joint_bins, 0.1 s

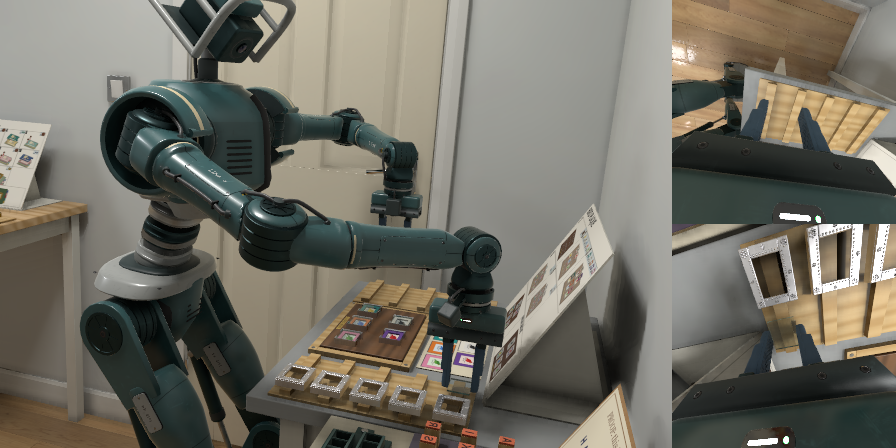R joints 71 27 -76 62 -108 87 -56, 581 -202 835, 0 0 -100, -100 1 0, 33. L joints 86 73 -95 125 -96 84 -37, 358 296 906, 0 1 -100, 100 1 0, 43. Torso joints 381. Base. Camera 648 -1158 1282, -28 93 -22, 95 30 6

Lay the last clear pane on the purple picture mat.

128 129 128 137 128 131 135 63 128 128 128 128 128 128 128 100 128 128 128 128
